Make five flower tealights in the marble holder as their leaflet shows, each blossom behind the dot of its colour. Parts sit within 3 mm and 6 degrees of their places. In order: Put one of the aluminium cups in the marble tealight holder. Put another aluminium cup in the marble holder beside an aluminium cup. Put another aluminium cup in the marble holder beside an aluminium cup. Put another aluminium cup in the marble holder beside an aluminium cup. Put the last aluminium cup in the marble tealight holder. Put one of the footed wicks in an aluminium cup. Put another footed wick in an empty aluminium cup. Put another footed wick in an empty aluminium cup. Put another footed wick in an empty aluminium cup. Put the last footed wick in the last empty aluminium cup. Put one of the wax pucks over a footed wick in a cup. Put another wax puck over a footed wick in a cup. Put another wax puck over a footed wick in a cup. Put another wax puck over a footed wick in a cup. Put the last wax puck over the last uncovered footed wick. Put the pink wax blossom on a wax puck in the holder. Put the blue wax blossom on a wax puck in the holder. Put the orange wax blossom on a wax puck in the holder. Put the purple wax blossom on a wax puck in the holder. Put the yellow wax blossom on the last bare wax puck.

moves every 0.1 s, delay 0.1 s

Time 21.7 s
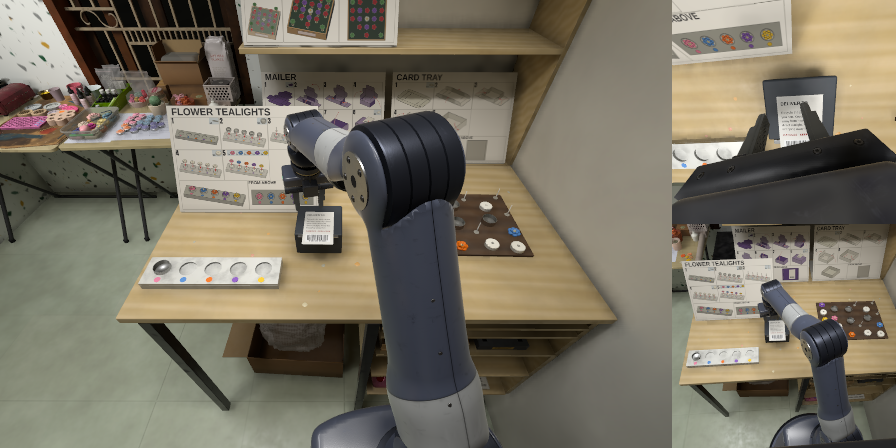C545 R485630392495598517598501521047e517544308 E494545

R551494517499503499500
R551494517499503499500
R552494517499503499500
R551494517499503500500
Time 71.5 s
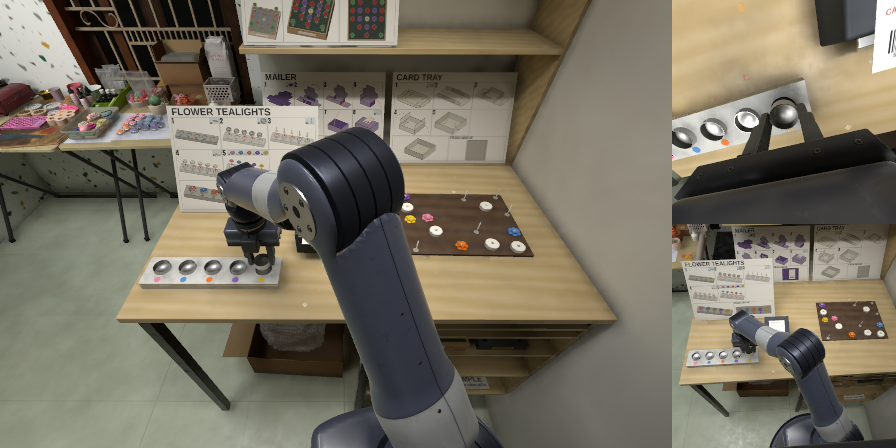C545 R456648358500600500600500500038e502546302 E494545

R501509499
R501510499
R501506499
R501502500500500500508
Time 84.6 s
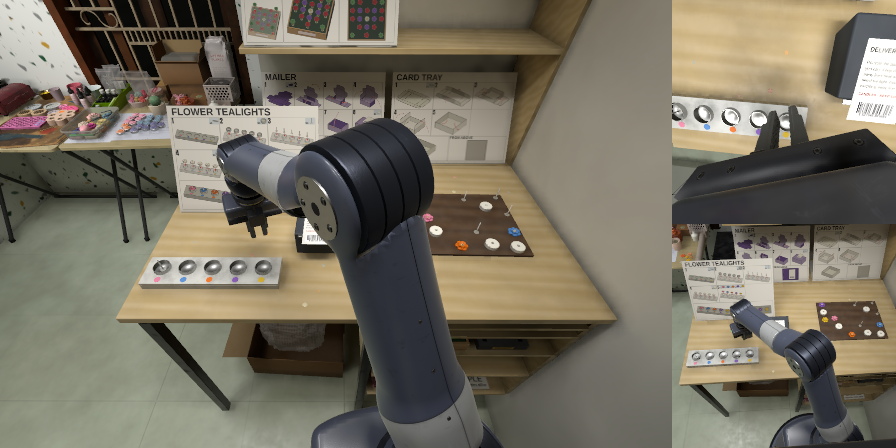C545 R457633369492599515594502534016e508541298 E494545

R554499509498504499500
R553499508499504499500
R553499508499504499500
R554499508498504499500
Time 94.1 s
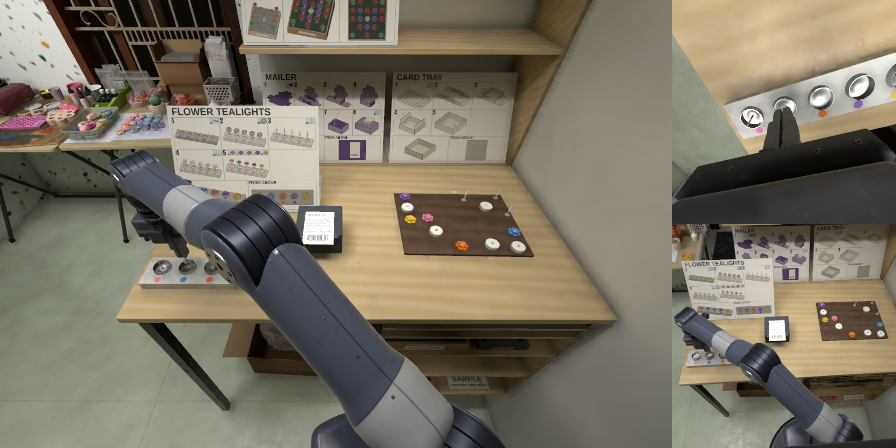C545 R410642360500600499600500499001e476572308 E494545

hold
R502498499
hold
hold
R501499500
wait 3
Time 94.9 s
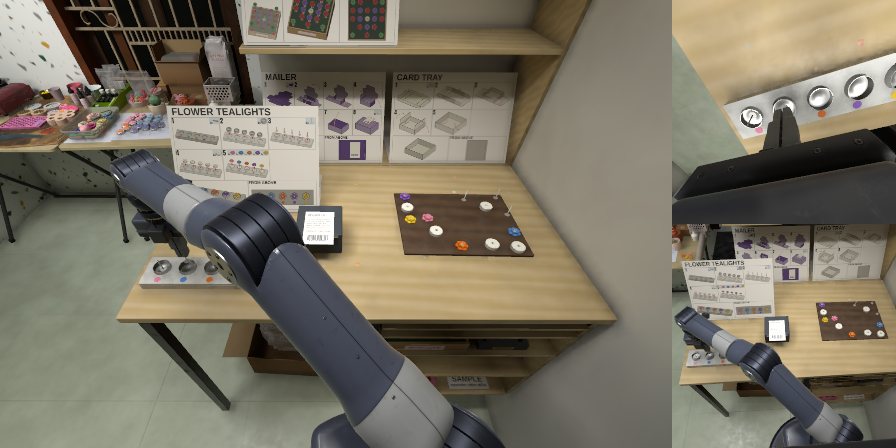C545 R410642360500600500600500499001e476571308 E494545

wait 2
R500503497
R500506495
R500509495
R500510496
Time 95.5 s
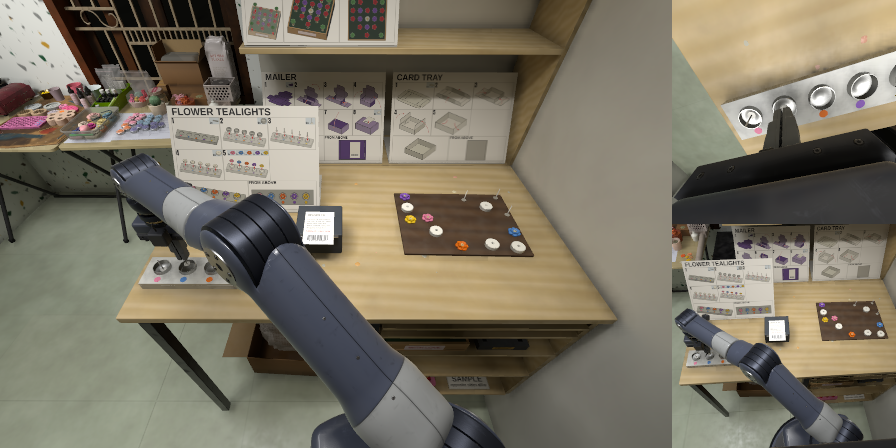C545 R410644359500600500600500500001e476571308 E494545

R500509498
R501506499
R502503499
R502501499501500500515
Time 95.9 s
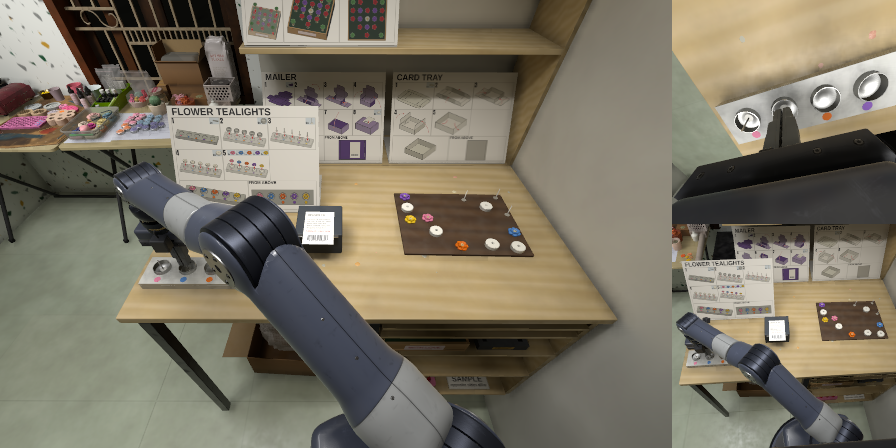C545 R409648358500600500600500499001e475572308 E494545

hold
R501499500500500500500
hold
hold
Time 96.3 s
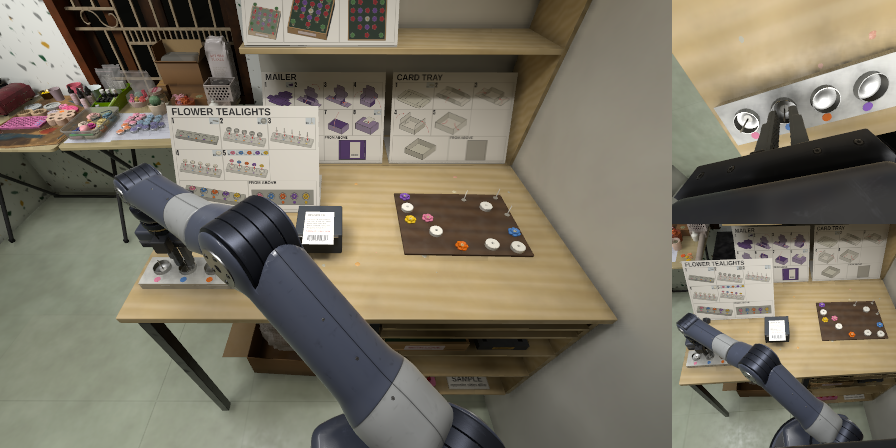C545 R410648358500600500600500499016e475571308 E494545

hold
R501492499
R502482499
R507471502
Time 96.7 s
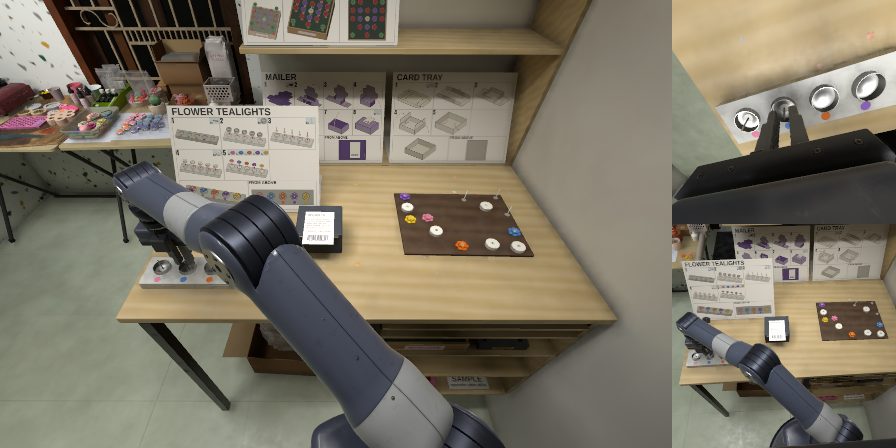C545 R410646358500600500600500499016e475571308 E494545

R516465505501501500500
R530472510502502500500
R542483514502502500500
R550492517502501499500
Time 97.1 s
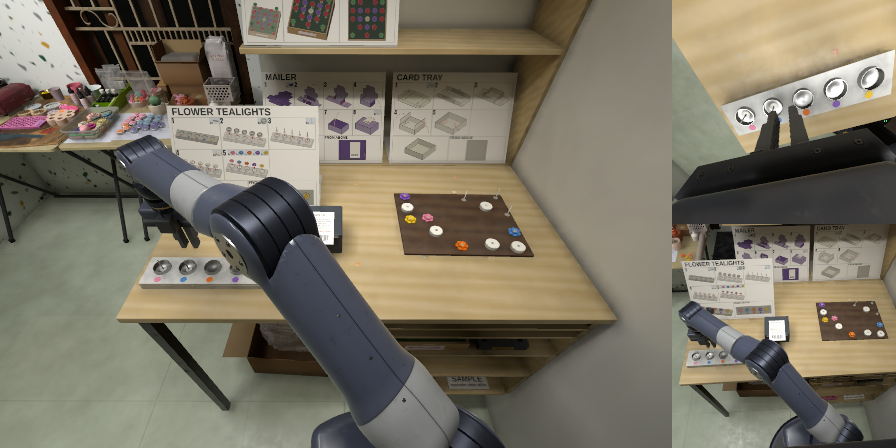C545 R419634362500600502600500498016e481564306 E494545

R552496518502501499500
R552499517502502500500
R552499518503502500500
R552498518503502499500
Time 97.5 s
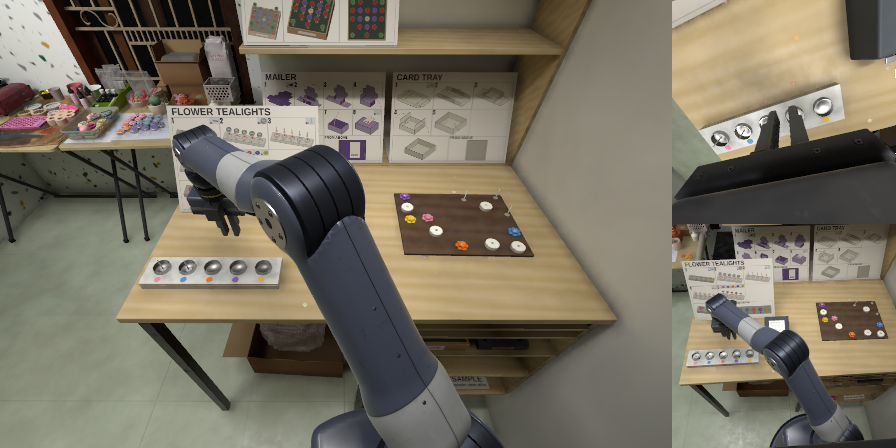C545 R441633370500600505600500495016e494553306 E494545

R552499518502502499500
R553499518502502499500
R552499517503502499500
R552498517503502499500
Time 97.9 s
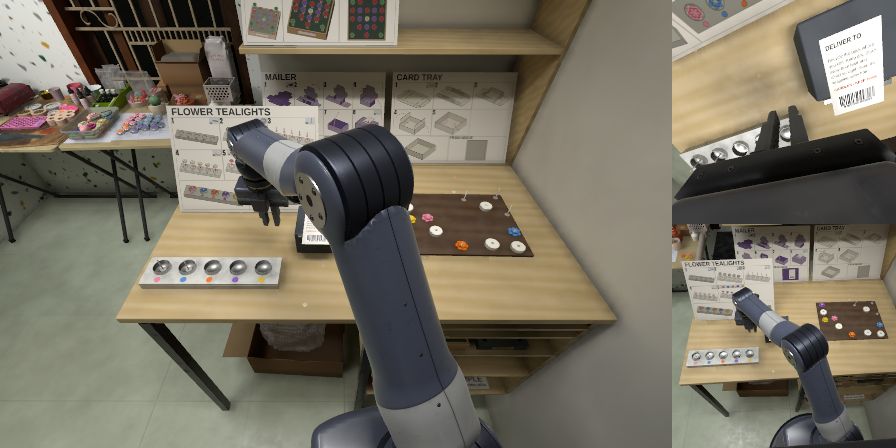C545 R464633379501600509600499492016e505547306 E494545

R553498518502502499500
R553499518502502500500
R553499518503502500500
R552498518503502499500
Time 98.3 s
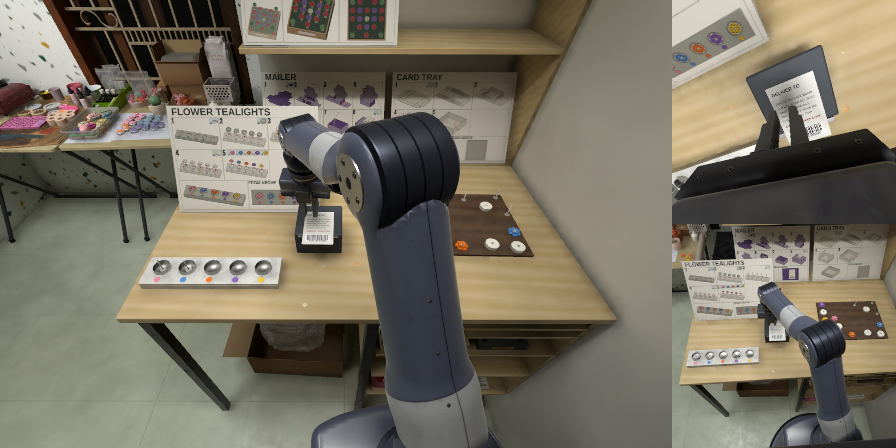C545 R486633387502599512599500489016e515544307 E494545

R552499518502502499500
R552499518502502499500
R553499518503502499500
R552499517503502499500
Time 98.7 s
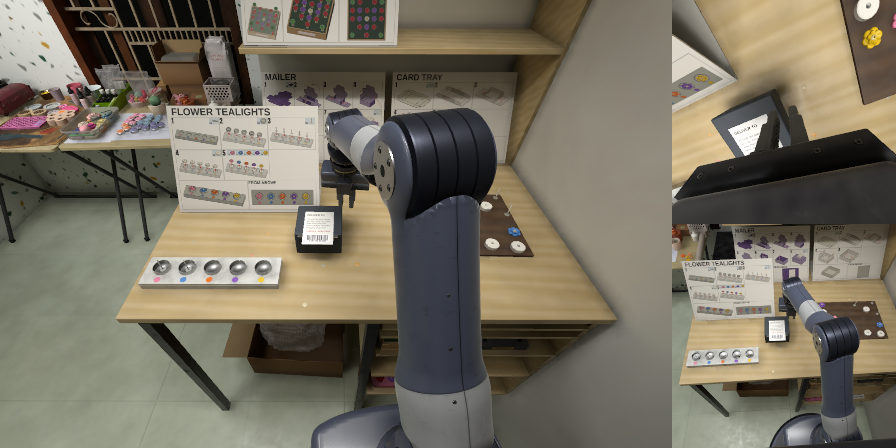C545 R509632395503599516599499486016e524543309 E494545

R552499518503502500500
R552499518502502500500
R552499518502502499500
R551499517503502499500
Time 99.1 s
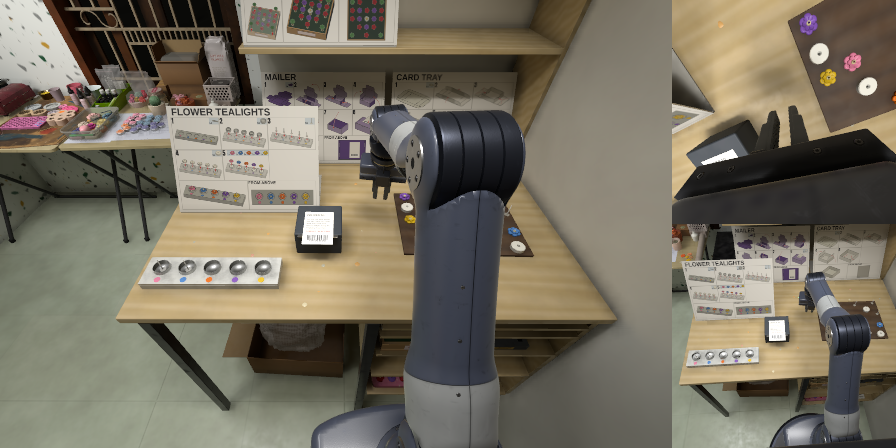C545 R532632404503598519599500483016e533545313 E494545

R552498518503502499500
R552499518503502499500
R552499518503502499500
R552499517503502500500
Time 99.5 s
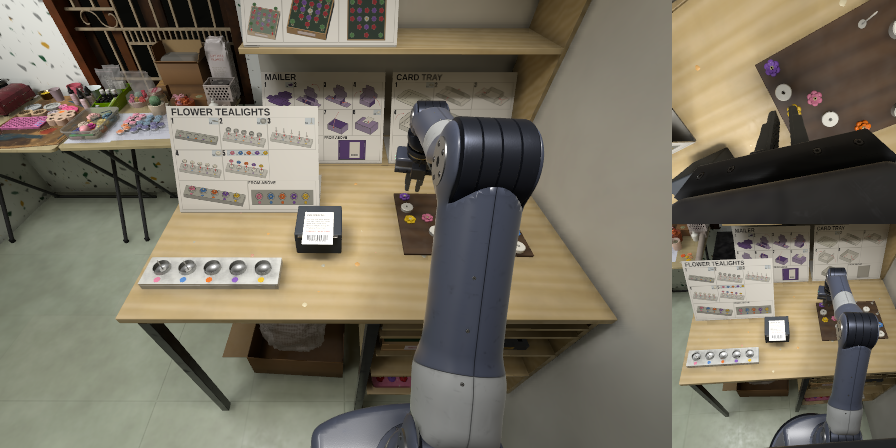C545 R554632412505597523598499481016e542549318 E494545

R552499517502502500500
R551499518502502499500
R551499518503502499500
R552500518503502499500
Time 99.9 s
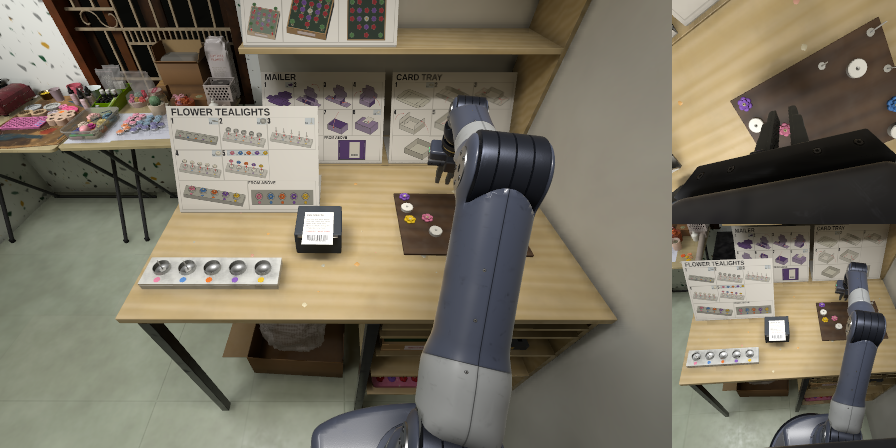C545 R577632421506596526598500478016e552557324 E494545

R550503516503502499500
R540514513
R529523509502501500500
R515524505502501500500
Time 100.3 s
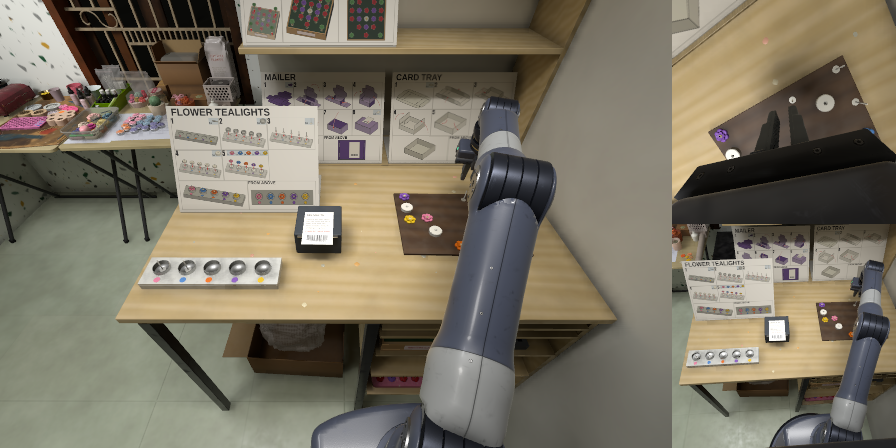C545 R596636427507596528597500476016e562570331 E494545

R506517502
R501509500
hold
hold
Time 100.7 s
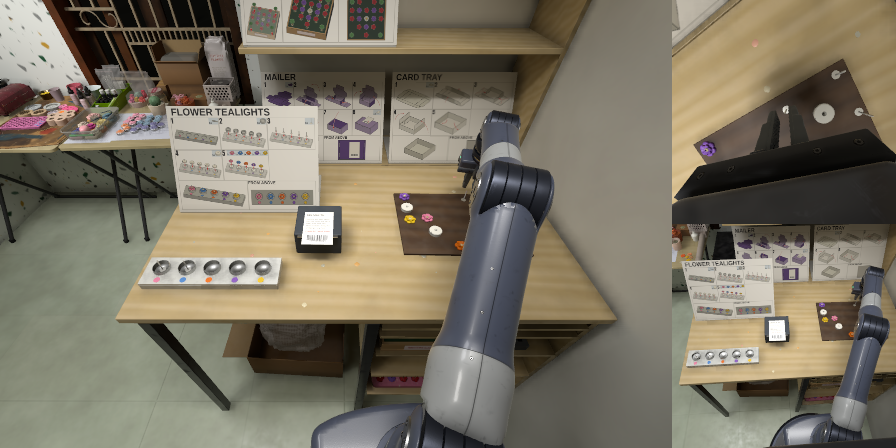C545 R599643428507595529597500475016e565574333 E494545

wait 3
R499499499
R498499499
hold
hold
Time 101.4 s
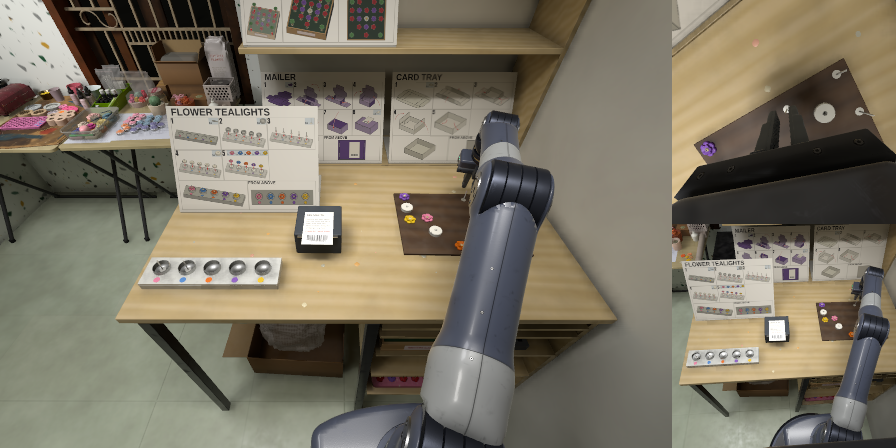C545 R599643429507595530597500475016e565574333 E494545

hold
R499504499
R499508500
R499512500
R500513499
